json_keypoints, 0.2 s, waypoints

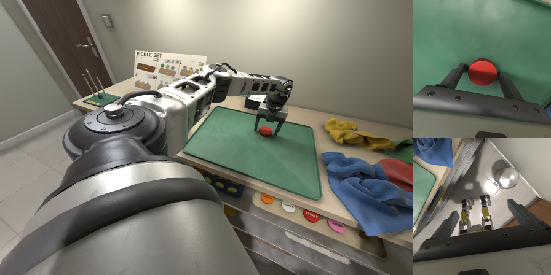R 372 -155 315, 0 0 -100, 0 -100 0, 110. L 560 409 19, 0 0 -100, 63 -78 0, 78. Base. Head 63 42. Camera 79 74 439, 34 66 -67, 89 -46 0
{"right": {"points": [372.2, -155.4, 435.5, 372.2, -90.5, 315.4, 372.2, -220.5, 315.5]}, "left": {"points": [560.0, 409.6, 138.9, 590.6, 371.1, 18.9, 528.9, 447.4, 18.8]}, "base": [0.0, 0.0, 0.000], "head": [1.091, 0.728]}

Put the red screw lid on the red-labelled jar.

{"right": {"points": [372.4, -155.3, 435.8, 372.3, -90.4, 315.7, 372.4, -220.4, 315.8]}, "left": {"points": [560.7, 409.1, 138.9, 591.5, 370.6, 19.0, 529.8, 447.0, 18.8]}, "base": [0.2, 0.0, -0.001], "head": [1.089, 0.727]}
